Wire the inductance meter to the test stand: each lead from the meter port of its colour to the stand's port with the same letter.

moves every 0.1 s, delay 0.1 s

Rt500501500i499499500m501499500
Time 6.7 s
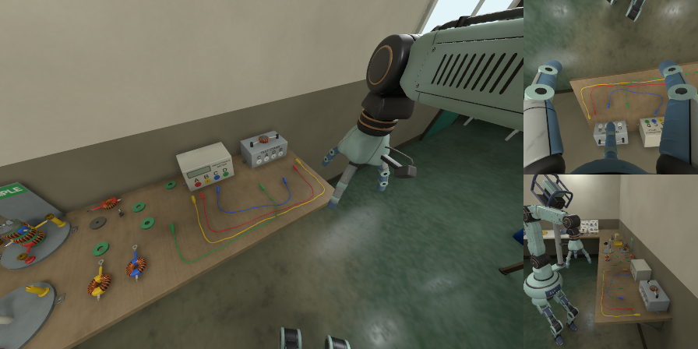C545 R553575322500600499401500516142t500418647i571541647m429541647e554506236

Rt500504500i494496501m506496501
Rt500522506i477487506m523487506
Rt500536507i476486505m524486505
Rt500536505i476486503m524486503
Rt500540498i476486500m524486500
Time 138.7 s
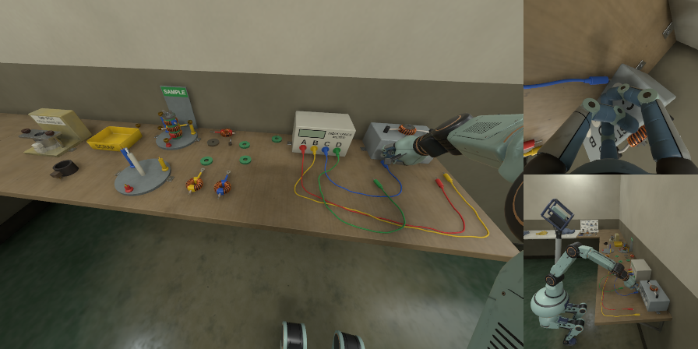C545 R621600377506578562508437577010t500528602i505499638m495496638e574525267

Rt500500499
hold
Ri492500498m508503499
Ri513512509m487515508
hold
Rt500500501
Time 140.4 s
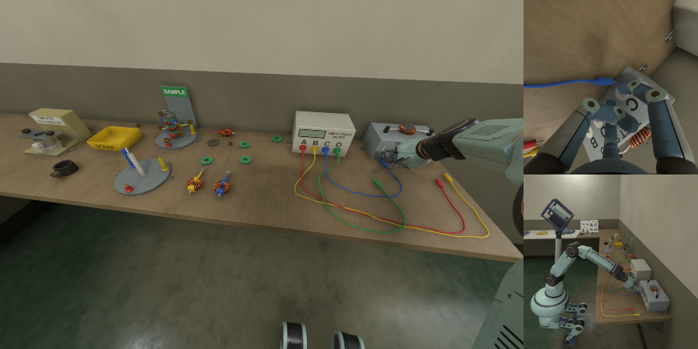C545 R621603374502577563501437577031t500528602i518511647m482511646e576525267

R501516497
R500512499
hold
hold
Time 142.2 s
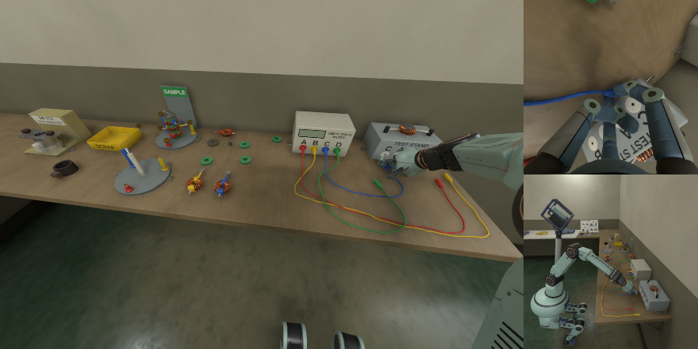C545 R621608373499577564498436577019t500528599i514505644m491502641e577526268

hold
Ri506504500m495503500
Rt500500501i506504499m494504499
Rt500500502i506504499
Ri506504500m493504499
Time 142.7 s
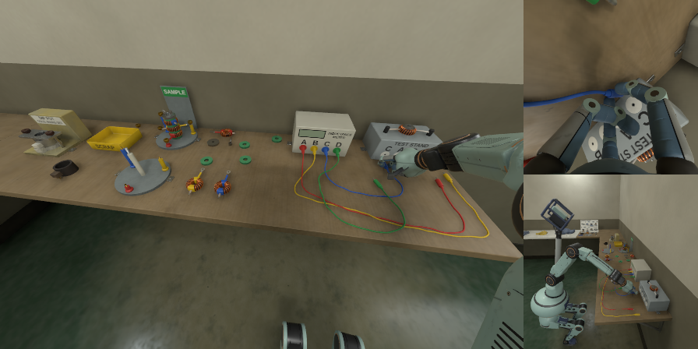C545 R621609373499577564498436577025t500528600i518508643m488504641e577526268

Rt500500502i502502502m492506504
Ri499501503m497504504
Rt500500498i497500502m501501503
Ri497500501m502500502
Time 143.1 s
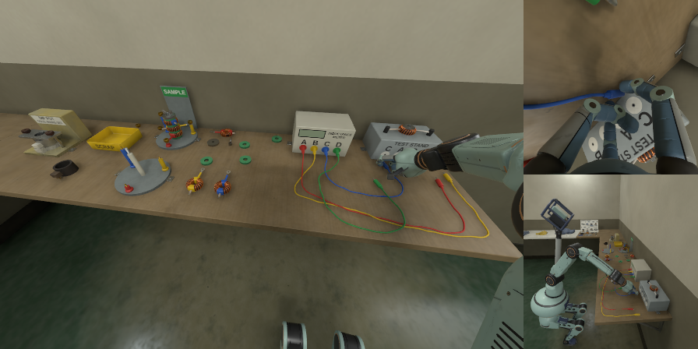C545 R621609373499577564498436577033t500528602i521511645m481510644e577526268

Ri498500501m500501503
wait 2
Rt500500501
hold
R499498497500502500500t500500502
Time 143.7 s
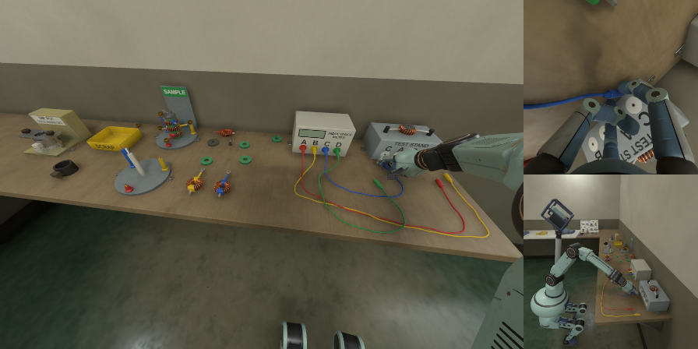C545 R621609373499577564498436577031t500528600i518511647m481511647e577526268

R498497494500504501500t500500502
R499499495t500500502
R500502498
R500502500
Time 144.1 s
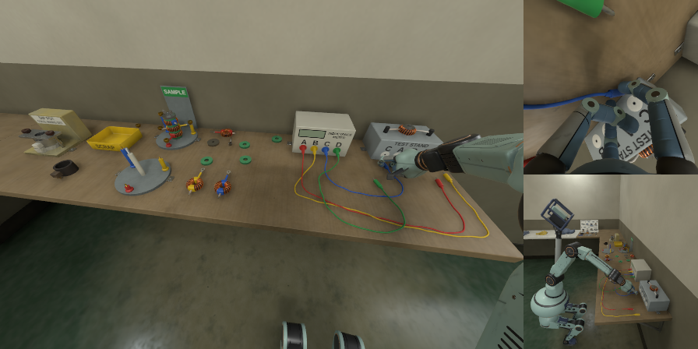C545 R621608371500577564501436577031t500528602i518511647m481511647e576525266

hold
hold
hold
Ri493496500m507496500
Ri487492493m513492493
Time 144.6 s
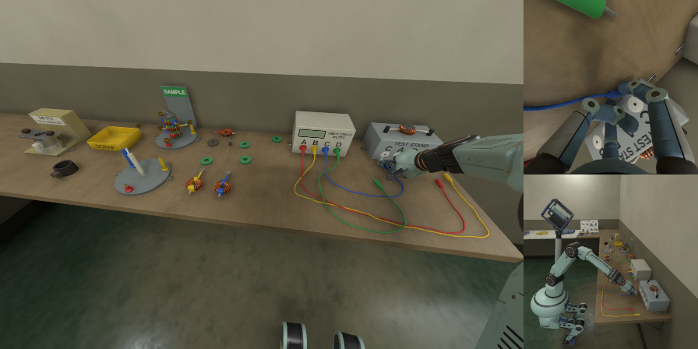C545 R621608371500577564501436577030t500528602i517510647m482510647e576525266

Ri487492493m513492493
Ri487492492m505497500
Ri487494492m513494492
Ri486496492
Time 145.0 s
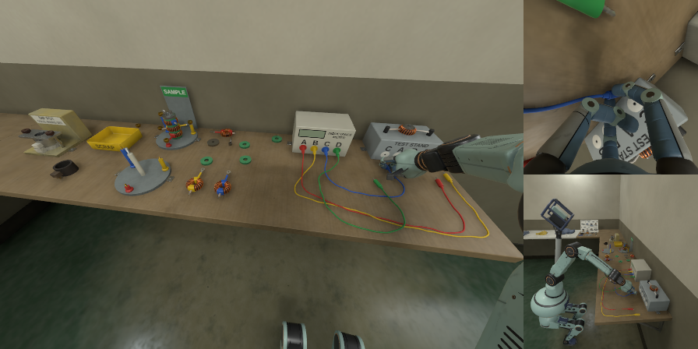C545 R621608371500577564501436577019t500528602i511503643m488505645e576525266

Ri487498492m514494490
Rm513496492
Ri487499493
hold
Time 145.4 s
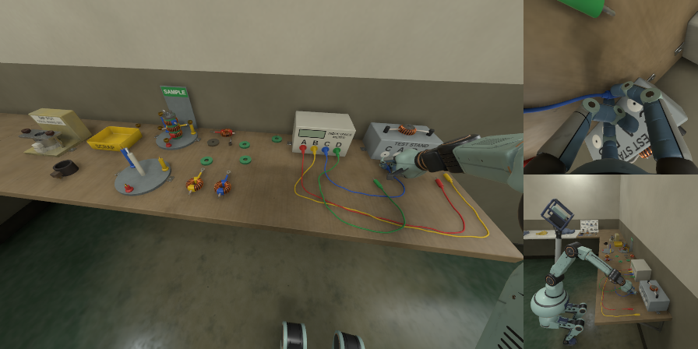C545 R621608371500577564501436577018t500528602i511503642m488503643e576525266

Rt500500497
hold
R500500500500501500500
R500494499500505500500
R499487498500508500500
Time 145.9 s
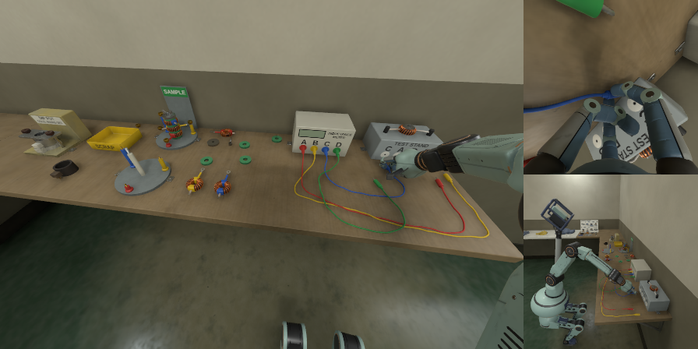C545 R621607371502577564504436577018t500528599i511502642m488503643e575524265

R499483499500508500500
R499486500500507500500
R499492501500505499500
R499497500
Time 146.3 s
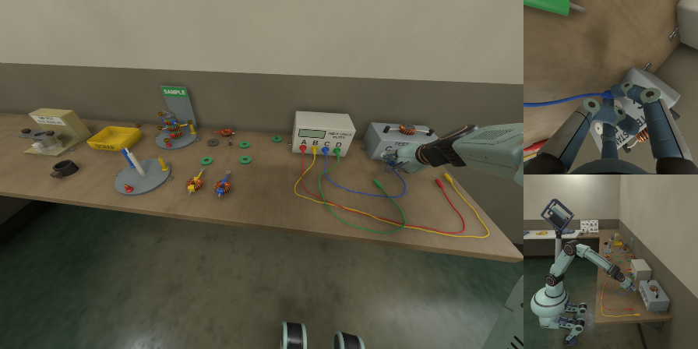C545 R621601371509577564511436576018t500528599i511502642m488502643e572521263

R500500500500500500500
hold
hold
R500501501t500500501
R500502503501499500500
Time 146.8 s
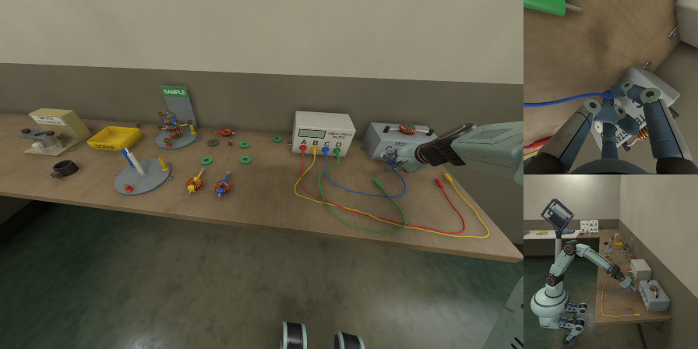C545 R621601371509577564511436576018t500528599i511502642m488502643e572521263

R500502505
R501502505t500500502
R501501506
R501500507
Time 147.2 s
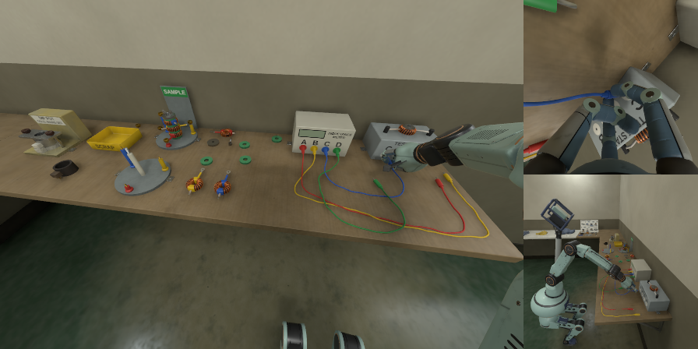C545 R621602373509576564510435575018t500528601i511502642m488502643e573523265

R501500507
R501500507
R501499506
R501499505
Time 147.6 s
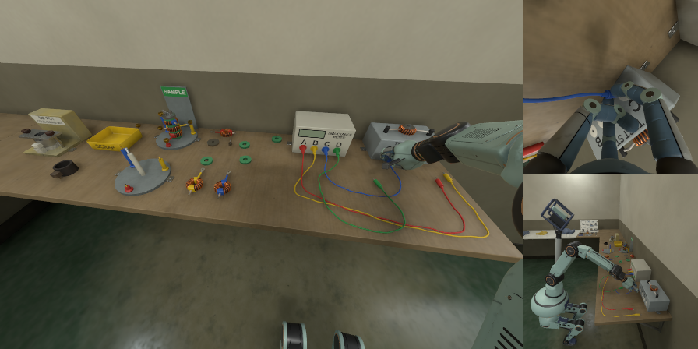C545 R621602376509576564510435575018t500528602i511502642m488502643e574524267

hold
R500500503
hold
hold
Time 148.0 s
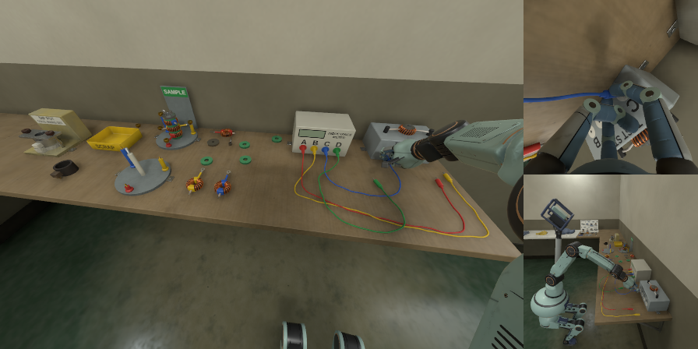C545 R621602377509576564510435576018t500528602i511500641m488500642e574525267

Ri486498495m514499496
Ri481495487m520495487
hold
hold
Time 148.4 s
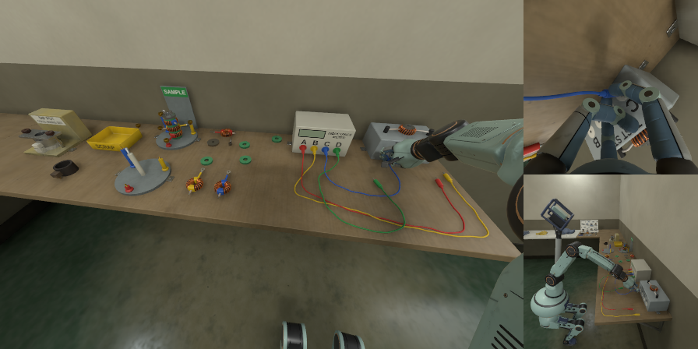C545 R621602377509576564510435575018t500528602i511498641m489498642e574525267

Rt500500499i480498487m519499488
Ri480499488
Rt500500499
hold
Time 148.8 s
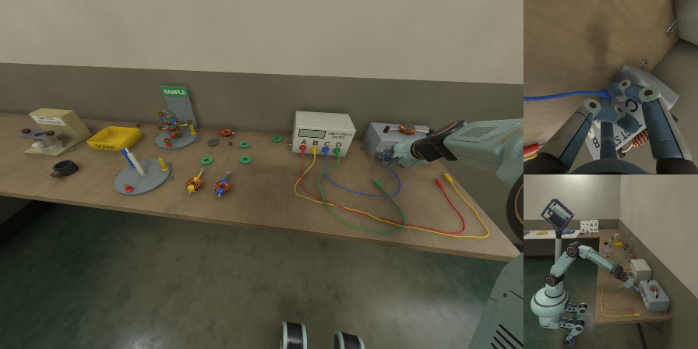C545 R621602377509576564510435575018t500528601i511498641m489497641e574525267

hold
R500500501
R501500503
R502499505
R502499506
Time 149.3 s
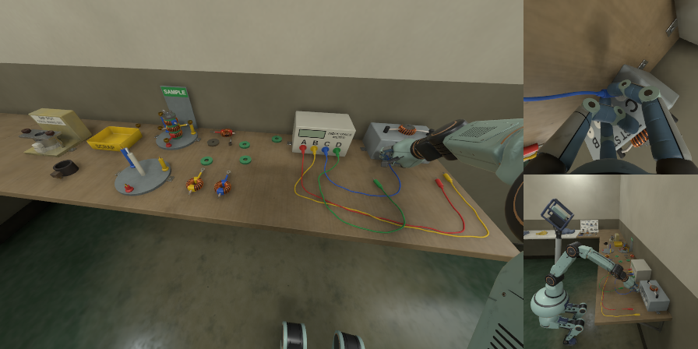C545 R622602378509576564510435575019t500528601i511496640m489496640e574525268

R501500507
R501500507
hold
R500500501
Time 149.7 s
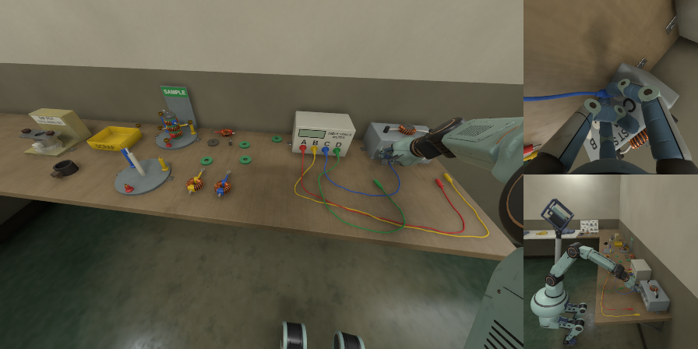C545 R622602379509576564510435576019t500528601i511495639m489495639e575526269

R499501499
R499501498
hold
hold
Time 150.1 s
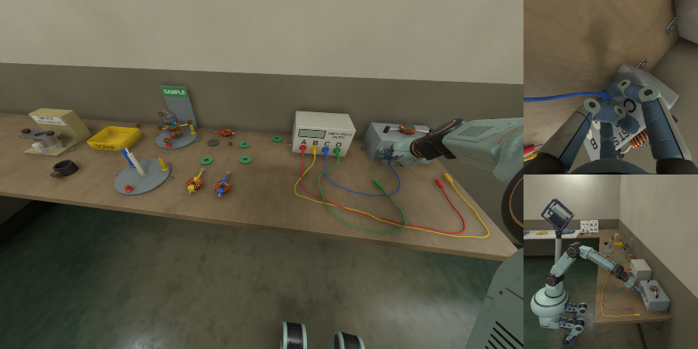C545 R622602378509576564510435575018t500528601i511497640m489497640e574526268

hold
Rt500500501i490501495m510500495
Ri510506500m491505499
Ri509505499
Rt500500499i509505499m491505499
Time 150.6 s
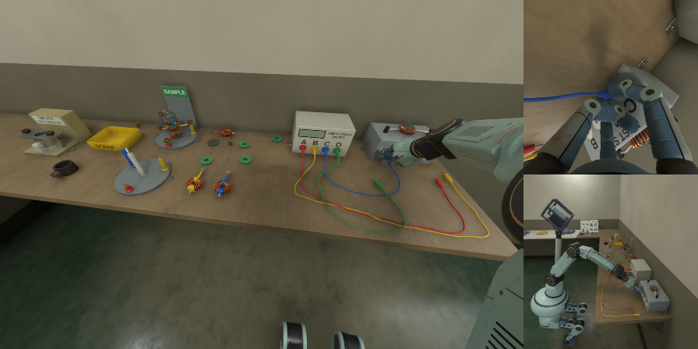C545 R622602378509576564510435575024t500528602i516500639m484500639e574526268

Ri510508503m491508503
Ri503508506m497508506
Rt500500501i497506505m503506505
Ri495503504m505503504
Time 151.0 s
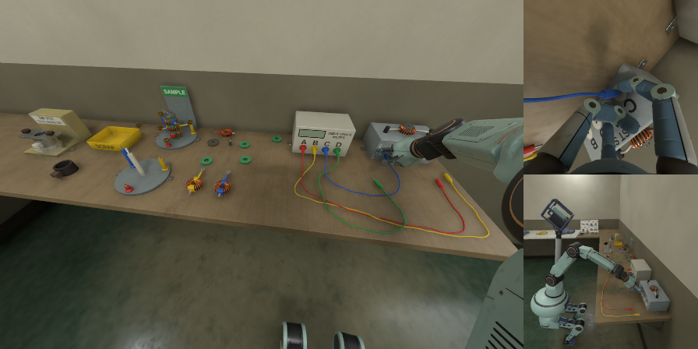C545 R622602378509576564510435575034t500528601i522509644m478509644e574526268

Ri497501502m504502502
Ri499501502
hold
Rm500500501
R500500499
R499500495496500501500
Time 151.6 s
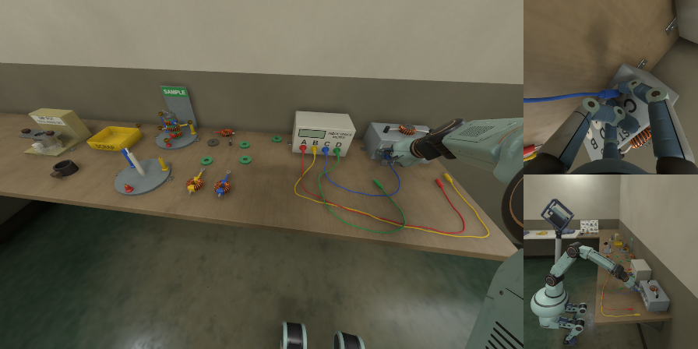C545 R622602378509576564510435575031t500528602i519510647m482511646e574526268

R499501490491500501500
R499502488489500501500
R499502489490501501500
R499502493494501501500
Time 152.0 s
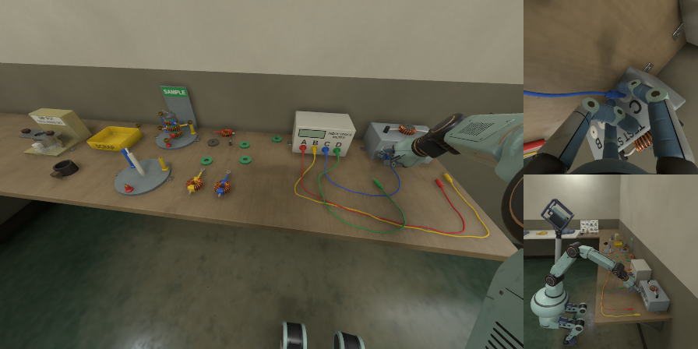C545 R621603374508583554511445583031t500528602i519510647m482510647e574526268

hold
hold
hold
Ri495498501m505498501
Ri490495495m510494495
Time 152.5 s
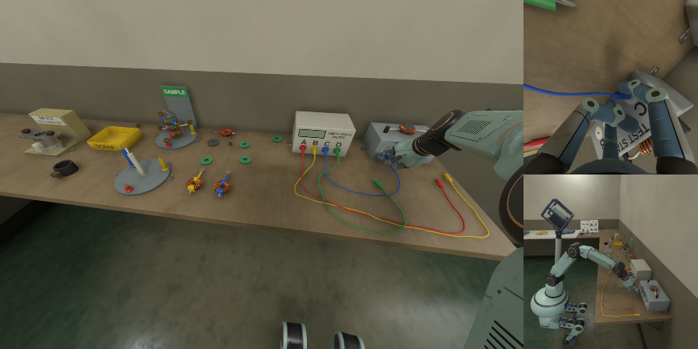C545 R621603373508585552512448584030t500528602i518510647m482510647e574526268

Ri490494495m510494495
Ri490494495m510494495
Ri490495494m510495494
Ri490496494m510496494
